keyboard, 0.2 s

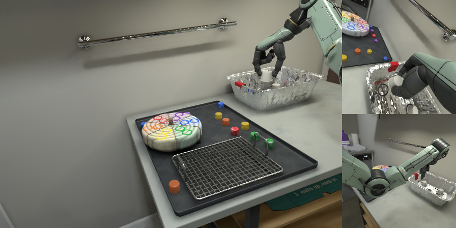R 350 244 844, 0 100 0, -85 0 53, 19, tips 20 29 149, 20 81 150, 8 53 78, -13 51 70. Camera 386, -4 41 91, 99 10 0

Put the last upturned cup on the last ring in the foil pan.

> f14 w1 x15
